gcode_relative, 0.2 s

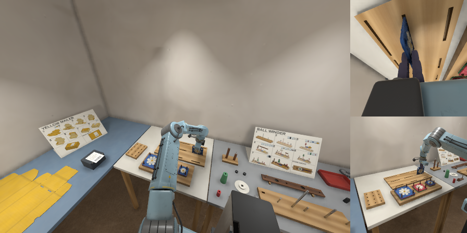R 38 -658 93, 6 -8 -99, 5 100 -8, 6. Base. Camera -30 100 818, 30 -82 -49, -94 -34 0

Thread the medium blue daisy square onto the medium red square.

G91 G1 X19.2 Y-15.2 Z0.3 A0.2 B0.1 C-1.0 S0.0
